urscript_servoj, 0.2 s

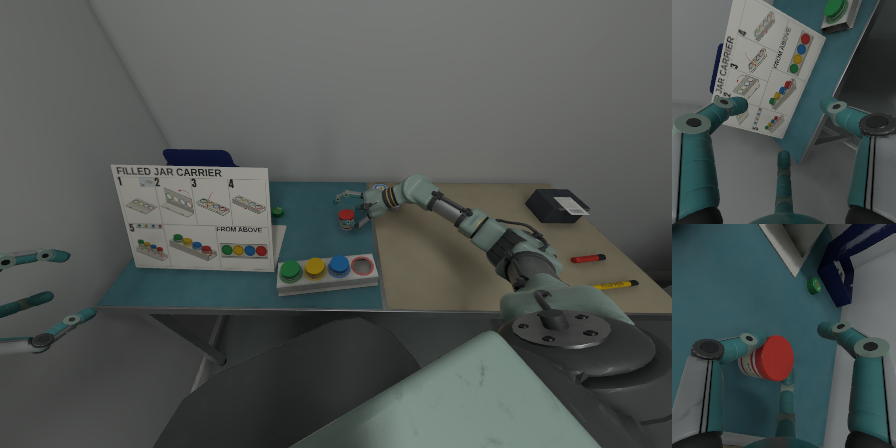R joints 36 54 -37 86 116 -58 29, 588 -286 65, 49 66 -56, 87 -34 37, 65, tips 0 -31 145, 44 25 147, -31 24 149. L joints 57 94 -51 138 102 -43 78, 418 285 266, 62 -53 -57, -78 -48 -41, 90, tips 0 53 147, 46 -27 146, -46 -27 147. Torso joints 348. Base. Head -24 46. Camera 98 -33 584, 63 -28 -72, -41 -91 0
servoj([0.6290, 0.9395, -0.6417, 1.5044, 2.0273, -1.0170, 0.5098]) # right
rq_move(139) # right
set_thumb([0.000, -0.031, 0.145]) # right
set_index([0.044, 0.025, 0.147]) # right
set_middle([-0.031, 0.024, 0.149]) # right
servoj([0.9869, 1.6428, -0.8884, 2.4000, 1.7720, -0.7563, 1.3582]) # left
rq_move(93) # left
set_thumb([0.000, 0.053, 0.147]) # left
set_index([0.046, -0.027, 0.146]) # left
set_middle([-0.046, -0.027, 0.147]) # left
set_torso([0.348])
set_base([0.000, 0.000, 0.0000])
set_head([-0.4199, 0.8013])

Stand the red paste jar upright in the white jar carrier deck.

servoj([0.6616, 0.9694, -0.6401, 1.5417, 2.0635, -1.0539, 0.5436]) # right
rq_move(165) # right
set_thumb([0.000, -0.024, 0.143]) # right
set_middle([-0.024, 0.014, 0.147]) # right
servoj([0.9869, 1.6436, -0.8886, 2.4004, 1.7719, -0.7554, 1.3577]) # left
set_middle([-0.045, -0.027, 0.147]) # left
set_base([0.000, 0.000, 0.0004])
